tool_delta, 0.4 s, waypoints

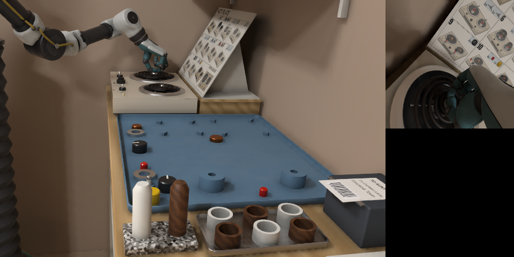R -119 293 1493, 4 100 4, 97 -5 24, 0, tips 16 44 105, 20 52 107, 6 45 63, -10 43 55, -22 42 51. Base. Camera 369, 2 32 95, 100 -6 0

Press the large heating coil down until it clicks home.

R498498499503499500500t507521478i507477477m500500502r500500501l501499501 B500500500
